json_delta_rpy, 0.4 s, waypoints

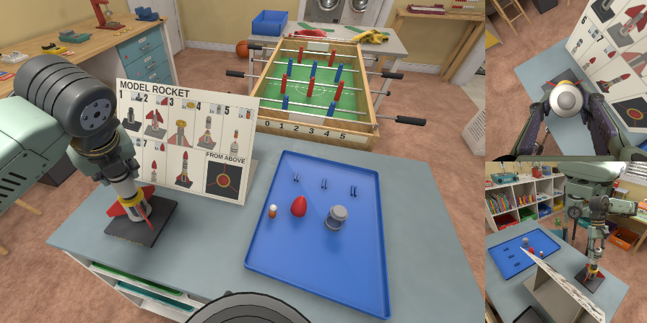R 535 283 201, 33 29 -90, 68 -73 1, 42. Base. Head 3 45. Camera 237 5 549, 70 4 -71, 6 -100 0

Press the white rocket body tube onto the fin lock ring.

{"arm": {"position": {"x": 12.6, "y": 11.2, "z": -11.0}, "rotation": {"roll": 0.6, "pitch": -0.5, "yaw": 0.0}, "grip": 0.25}, "base": {"forward": 0.0, "left": -0.1, "turn_left": 0.0}, "head": {"pan": -0.1, "tilt": 0.0}}
